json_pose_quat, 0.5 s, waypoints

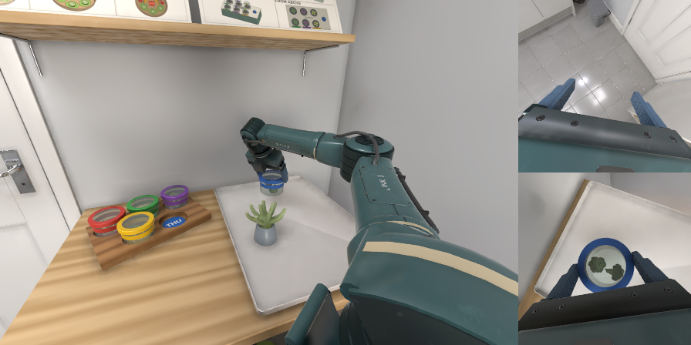R 471 -658 972, 5 -53 -85, -100 -8 0, 94. L 564 550 997, 53 9 -85, 16 -99 0, 101. Base. Head -53 24. Camera 85 -74 1293, 55 -73 -41, -80 -60 0
{"right": {"position": [0.471, -0.658, 0.972], "rotation": [0.186, 0.707, -0.651, 0.205], "gripper": 0.094}, "left": {"position": [0.564, 0.550, 0.997], "rotation": [0.024, -0.957, -0.078, -0.277], "gripper": 0.101}, "base": [0.000, 0.000, 0.000], "head": [-0.923, 0.418]}

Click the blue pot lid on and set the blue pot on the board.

{"right": {"position": [0.587, -0.492, 0.981], "rotation": [0.130, 0.840, -0.469, 0.240], "gripper": 0.082}, "head": [-0.920, 0.418]}
